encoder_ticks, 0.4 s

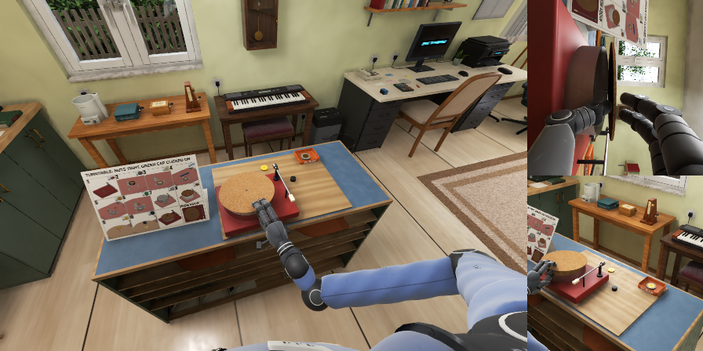R joints 29 44 -96 121 66 -17 22, 626 -52 994, 92 38 2, -2 -1 100, 11, tips 0 -16 175, 15 17 178, -15 17 178. Torso joints 868. Base. Head -7 46. Camera 132 -16 1686, 69 -8 -72, -12 -99 0
2375,2548,960,3428,2794,1856,2303,11,0,-16,175,15,17,178,-15,17,178,868,0,0,2048,1971,2569

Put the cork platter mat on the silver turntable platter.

2374,2548,961,3428,2794,1858,2301,30,0,-35,180,15,18,178,-15,17,179,868,0,0,2048,1971,2569
